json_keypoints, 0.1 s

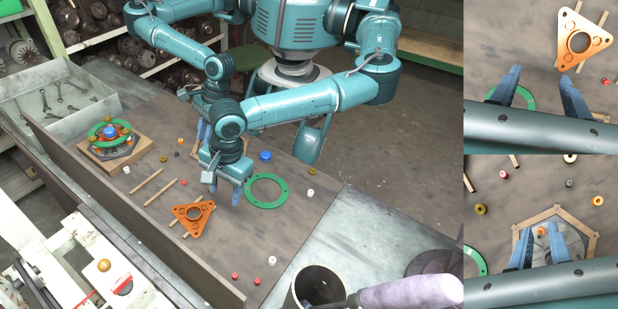R 448 -71 94, 28 -11 -95, -36 -93 0, 22. L 589 86 106, 7 -1 -100, -8 -100 0, 55. Base. Camera 933 313 650, -60 -36 -71, -52 86 0
{"right": {"points": [414.4, -57.4, 208.5, 455.8, -51.3, 94.1, 440.8, -90.6, 94.3]}, "left": {"points": [581.2, 86.5, 225.5, 586.5, 48.5, 105.9, 592.2, 122.8, 105.7]}, "base": [0.0, 0.0, 0.000]}

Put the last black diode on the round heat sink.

{"right": {"points": [445.9, -101.1, 213.4, 472.7, -85.4, 95.3, 460.6, -128.8, 95.4]}, "left": {"points": [587.4, 47.6, 212.2, 609.8, 8.5, 94.9, 615.4, 82.9, 94.9]}, "base": [-0.2, -0.1, 0.000]}
